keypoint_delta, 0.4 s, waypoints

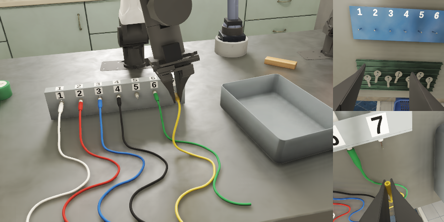R 11 311 550, 20 95 -24, 97 -16 20, 8. L 514 263 568, 1 100 -3, 100 -1 3, 75. Camera 1225, -1 53 85, 100 3 0

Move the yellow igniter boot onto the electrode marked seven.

R504527521502503518487505514
